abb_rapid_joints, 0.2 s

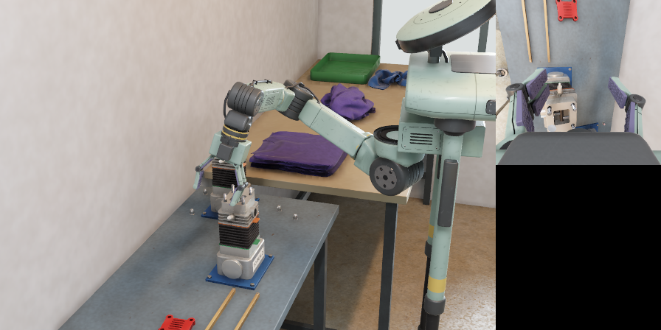R joints 29 110 -66 108 101 -94 -2, 651 253 280, 29 18 -94, 96 -8 28, 92. Torso joints 603. Base. Camera 188 1638 992, 24 -88 -40, -97 -25 -3
MoveAbsJ [28.8,110.4,-65.6,107.9,101.3,-93.7,-2.2], vmax, fine, tool0;
g_MoveTo 91.8;
Set_torso [603.4];
Set_base [0.0,0.0,0.0];

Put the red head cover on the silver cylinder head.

MoveAbsJ [21.9,109.1,-69.4,103.9,97.1,-91.3,-1.5], vmax, fine, tool0;
Set_base [0.0,-0.1,0.0];
